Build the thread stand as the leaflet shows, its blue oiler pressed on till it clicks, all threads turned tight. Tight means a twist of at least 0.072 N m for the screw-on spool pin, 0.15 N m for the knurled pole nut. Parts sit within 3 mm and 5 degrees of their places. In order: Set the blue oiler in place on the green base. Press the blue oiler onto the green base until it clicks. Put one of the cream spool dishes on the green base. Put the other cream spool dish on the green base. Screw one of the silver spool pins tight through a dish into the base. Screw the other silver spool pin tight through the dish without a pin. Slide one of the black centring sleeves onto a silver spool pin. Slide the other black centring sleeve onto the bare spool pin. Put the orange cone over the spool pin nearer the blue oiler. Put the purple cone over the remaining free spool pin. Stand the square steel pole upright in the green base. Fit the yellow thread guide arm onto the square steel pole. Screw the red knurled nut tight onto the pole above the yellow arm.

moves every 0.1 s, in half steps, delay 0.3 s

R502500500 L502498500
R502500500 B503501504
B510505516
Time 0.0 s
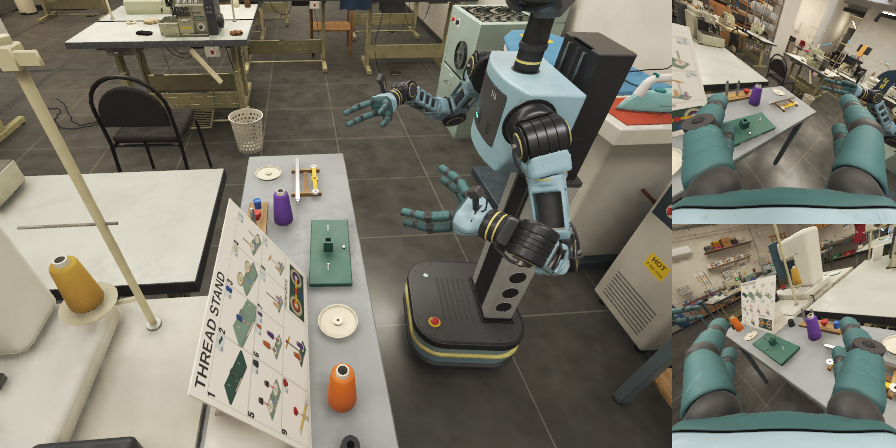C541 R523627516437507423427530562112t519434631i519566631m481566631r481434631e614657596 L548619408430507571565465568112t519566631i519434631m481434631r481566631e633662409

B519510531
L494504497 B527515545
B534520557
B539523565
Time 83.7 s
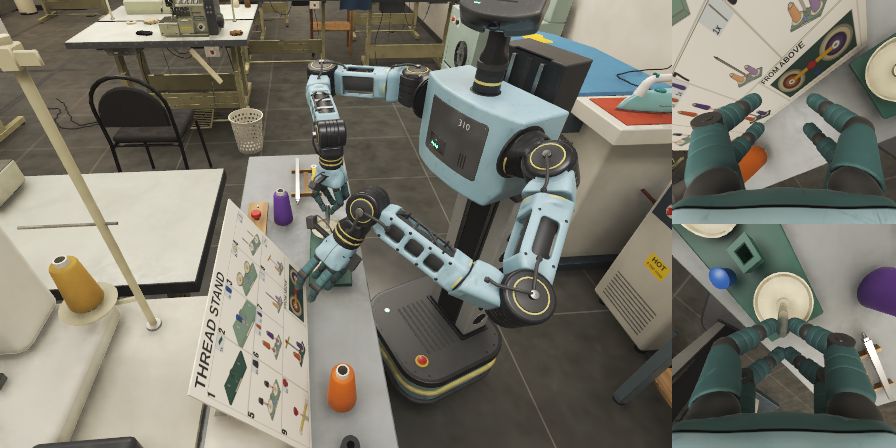C541 R498665457500600501429499571007t518487630i519511631m481506630r481495630e491604533 L490656379454588489551537578046t519531631i519469631m481469631r481531631e579632351

hold
Rt500508497i500485493m500488494r500512494
Rt500503499i500495498m500496498r500504498
R502498500t500499500i500501500m500501500r500499500
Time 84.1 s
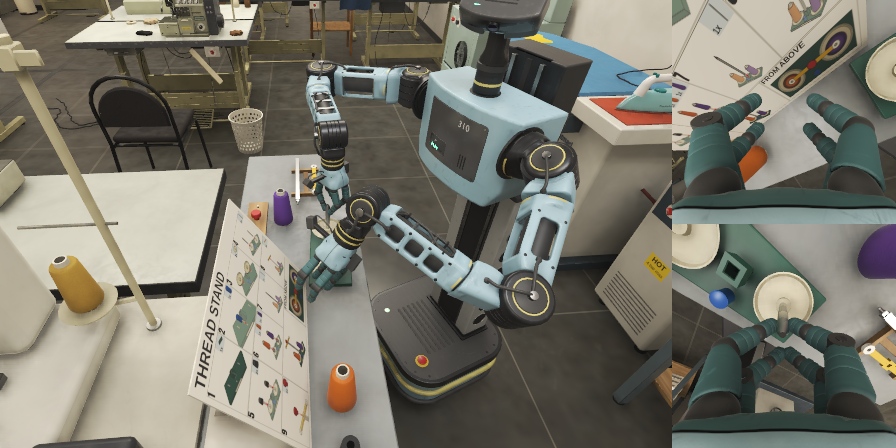C541 R498664457500600501434500575010t518486631i519512631m481507630r481494630e491604533 L490656379454588489551537578046t519531631i519469631m481469631r481531631e579632351

Rt500497500i500503500m500503500r500497500
Rt500495500i500505500m500505500r500495500
Rt500494500i500506500m500509500r500490500
Rt500497500m500508501
Rt500501500i500503500m500506501r500493501
R502500502498492500500i500501500m500504501r500496501
R495500505498452500500t500501500
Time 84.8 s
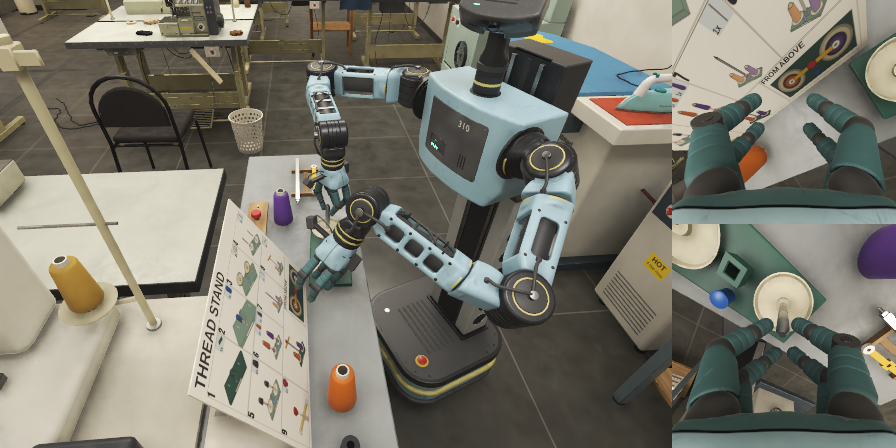C541 R498664457500600501434500575021t518480631i519517631m481514630r481486630e491604533 L490656379454588489551537578046t519531631i519469631m481469631r481531631e579632351

R488500510500408500500
R484500510500378500500r500499500
R481500507500366500500e501492504
R481498503500362500500
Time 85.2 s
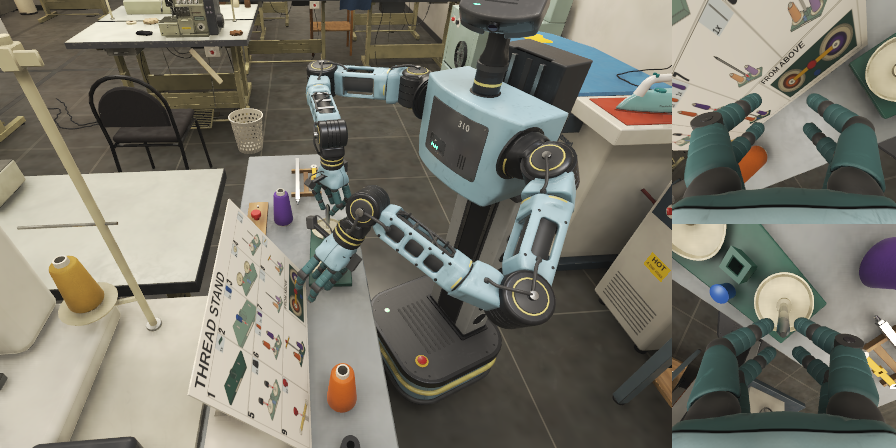C541 R498664458500600500418500557020t518482631i519518631m481518631r481483631e491605534 L490656379454588489551537578046t519531631i519469631m481469631r481531631e579632351

R480498499500360500500
R480500495500360500500
R483500490498360500500
R486500486498362500500e496498487
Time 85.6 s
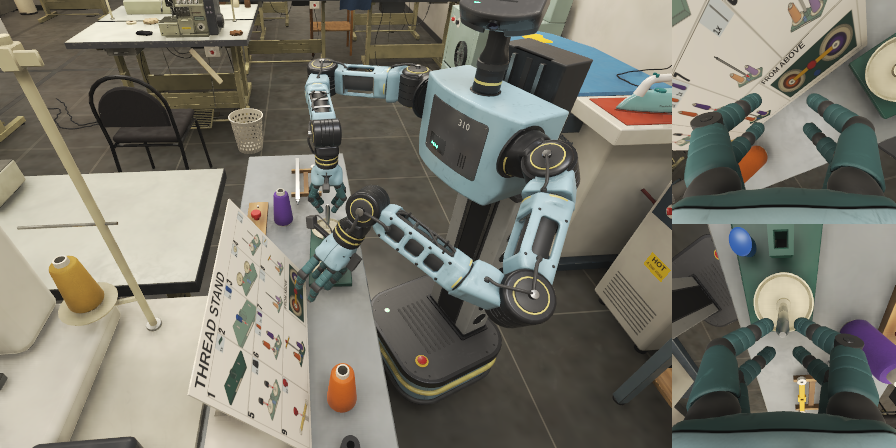C541 R494664459500600500402500479020t518482631i519518631m481518631r481482631e492604535 L490656379454588489551537578046t519531631i519469631m481469631r481531631e580631351

R488498484498362502500e495492481
R493498481500362502500e495494481
R497498479500360502500e494494475
R503498478500360500500
